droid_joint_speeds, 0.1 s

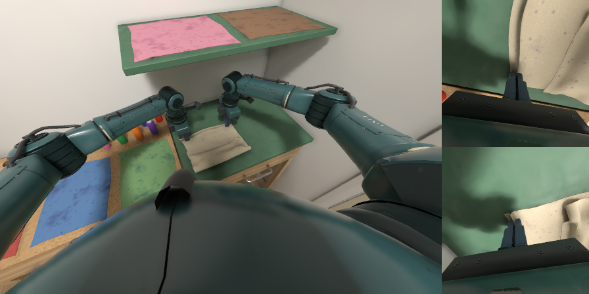R joints 70 25 -81 65 74 -78 -60, 573 -152 815, 5 6 -100, -98 -18 -6, 2. L joints 68 14 -81 71 67 -82 -24, 529 37 815, 6 -5 -100, -98 -17 -5, 2. Torso joints 389. Base. Head -13 54. Camera 100 -16 1307, 57 -13 -81, -22 -97 0

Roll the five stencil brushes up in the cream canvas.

[-0.02, 0.04, 0.02, 0.09, -0.17, 0.24, 0.06, 0.97, 0.03, 0.03, -0.08, 0.10, -0.27, 0.12, 0.12, 0.97, 0.001, 0.000, 0.000, 0.00, 0.00, 0.00]
